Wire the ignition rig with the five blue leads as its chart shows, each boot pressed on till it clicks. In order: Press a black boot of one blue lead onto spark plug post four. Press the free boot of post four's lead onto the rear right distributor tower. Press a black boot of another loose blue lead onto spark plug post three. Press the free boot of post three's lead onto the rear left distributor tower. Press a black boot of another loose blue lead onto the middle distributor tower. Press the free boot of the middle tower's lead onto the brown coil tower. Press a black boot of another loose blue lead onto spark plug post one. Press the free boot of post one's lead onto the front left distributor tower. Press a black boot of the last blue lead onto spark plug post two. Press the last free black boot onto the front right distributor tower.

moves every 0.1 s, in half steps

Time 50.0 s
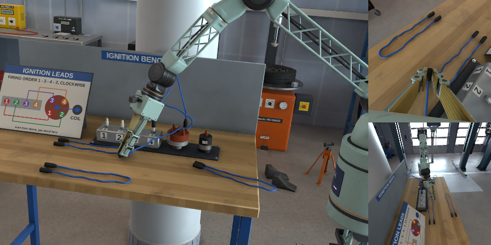C520 R451665611460589479453500588017e567506622

hold
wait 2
R500490500
R500476500
R506458503502500498500
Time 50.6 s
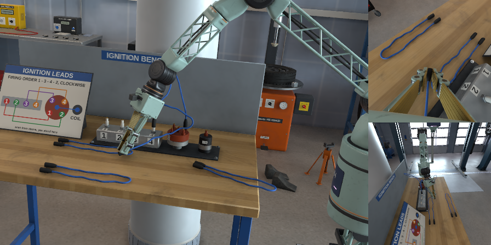C520 R451663610460589478453500588016e568504622

R511450507504500496500
R517446510507498489500
R521450514510496483500
R524454516514494479500
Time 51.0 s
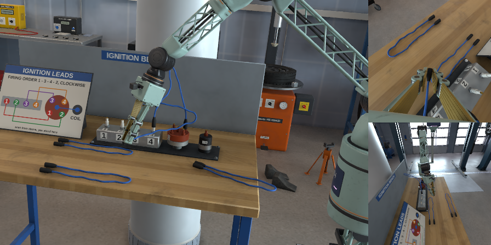C520 R455651613467593483451499587016e573498621

R526458518520494474500
R528460520523494470500
R528466522525494466500
R530468523525494466500
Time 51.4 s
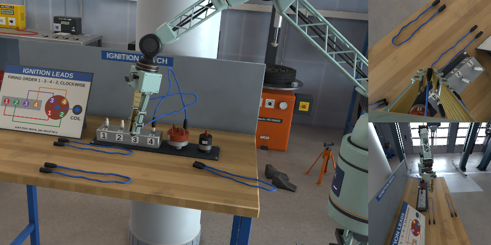C520 R461642617487599495446497584016e573497617

R530468523525494468500
R532468523525494468500
R532468521525494468500
R532472523527492465500
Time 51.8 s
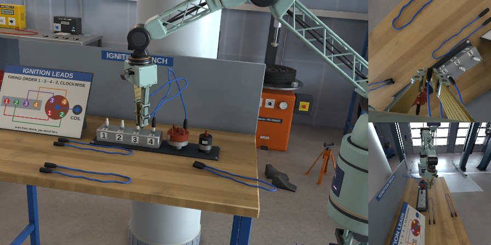C520 R468635622508599511442496581016e569502612

R532470523525492466500
R532470523525494466500
R534470523527494465500
R534472523527494465500
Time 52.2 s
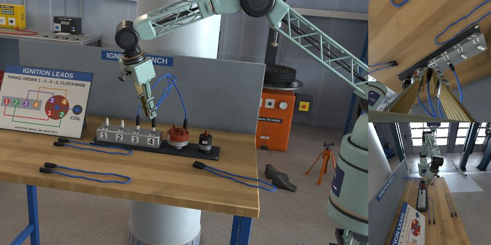C520 R475628627528592527437496577016e563511607

R536474523527494465500
R538476525525494464500
R539480527525492464500
R543490532525492466500
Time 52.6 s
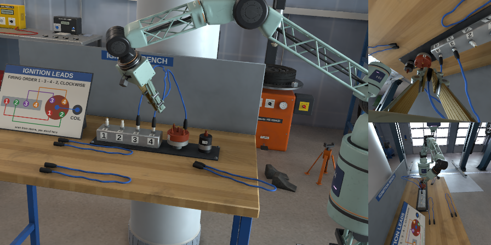C520 R483623633545578542432499574016e558521603

R552502539523494470500
R554514541520496476500
R545526536
R535534527
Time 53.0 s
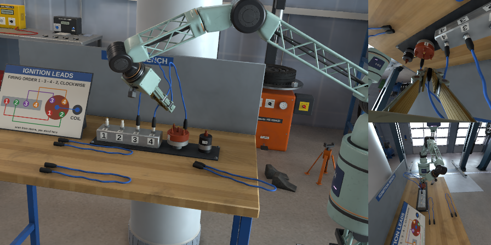C520 R493627641554567552430501572016e556524602

R524534522502500498500
R516528517
R511520511
R509514505
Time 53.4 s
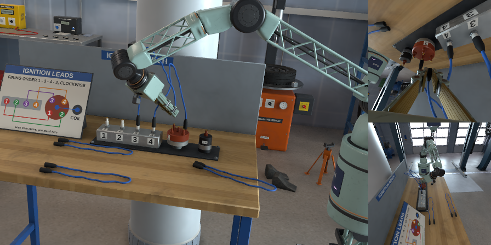C520 R496632644555566552431501572016e556524604

hold
hold
hold
hold
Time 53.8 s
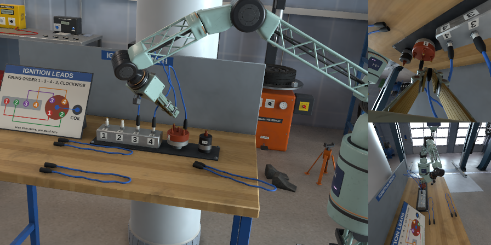C520 R496633644554566552430501572016e556524604

hold
hold
hold
hold
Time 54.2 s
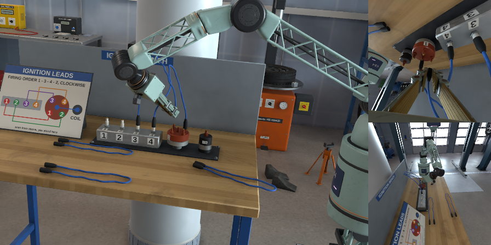C520 R496633644554566552430501572016e556524604

hold
hold
R500510500
R498520500
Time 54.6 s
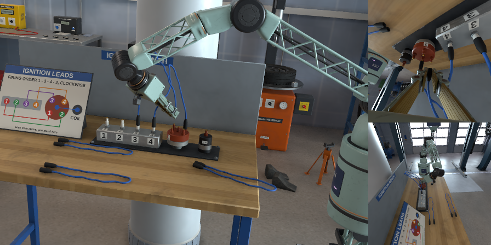C520 R496634644554566552430501572016e556524604

R498526502
R498526500502500498500
R498522500
R498518500
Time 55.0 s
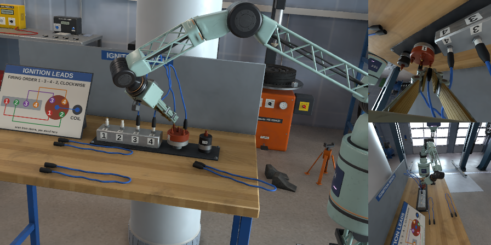C520 R496639644555565552431501572016e554529604

R502514500
R502516500
R500518500
R498518500
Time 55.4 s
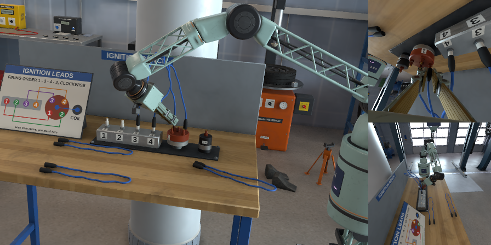C520 R496642644555565552431501572017e553530604

R498520500
R500522500
R500522500
R500522500
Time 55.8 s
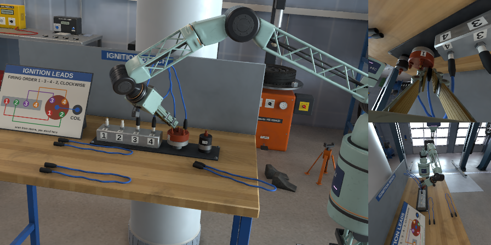C520 R496645644555564553431501572017e552533604

R500518500
hold
hold
hold
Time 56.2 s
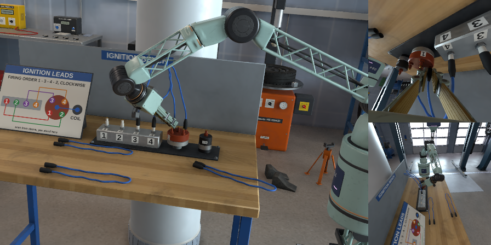C520 R496645644556564553431500572016e552533603

R500510502
R500506502
R500502502
R500498500
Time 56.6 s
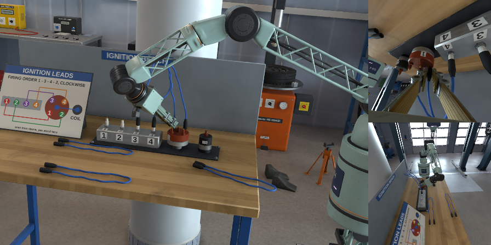C520 R496645644555565553430501572016e552532604

R500496500498500502500
hold
hold
R500498500500500498510
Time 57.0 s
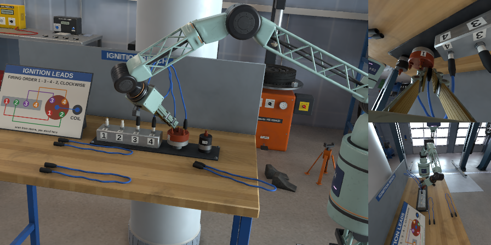C520 R496645644554566552430501572016e553531604

R500498500500500498507
hold
hold
R496498496
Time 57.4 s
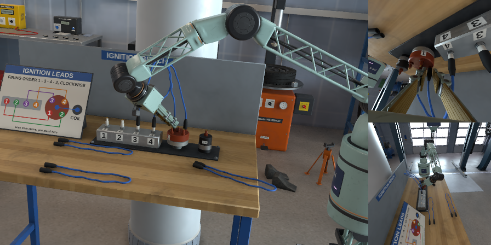C520 R496644644555566552431501572024e553531604

R491490491
R482480484
R476472478
R471464470
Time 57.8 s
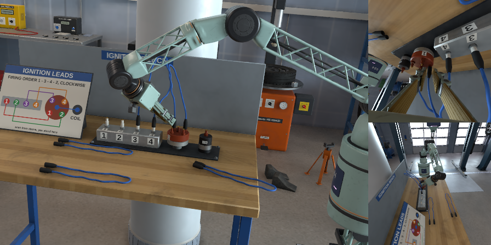C520 R492640640555566552430501572024e552533603

R468456461502500500500
R477446444500498502503
R495440426498496502500
R518446428493496509510
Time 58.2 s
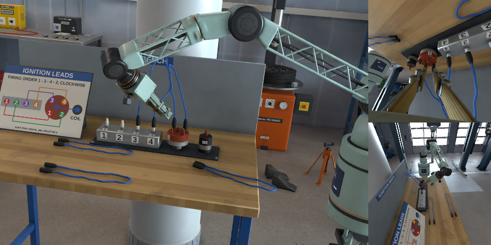C520 R489628627552568552429501571030e553531596

R529468445486498517500
R537482463478504522500
R535492471472508527500
R532496477473512531500
